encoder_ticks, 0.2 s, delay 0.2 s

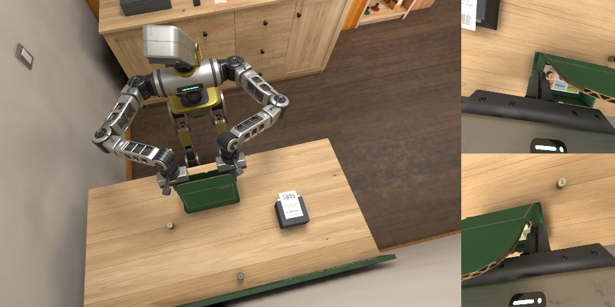R joints 97 30 -82 86 -96 94 55, 537 -130 182, 25 0 -97, 1 -100 0, 3. L joints 94 26 -78 88 77 -94 58, 540 96 182, 33 -1 -94, -4 -100 -1, 3. Torso joints 380. Base. Camera 873 43 1132, -43 6 -90, 23 97 -4
3157,2391,1116,3025,952,3119,2671,3,3122,2345,1159,3048,2920,977,2704,3,380,0,0,2048

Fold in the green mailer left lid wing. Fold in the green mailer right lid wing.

3124,2490,1075,3323,733,3033,2940,3,3095,2427,1085,3328,2690,1045,2982,3,378,0,0,2048
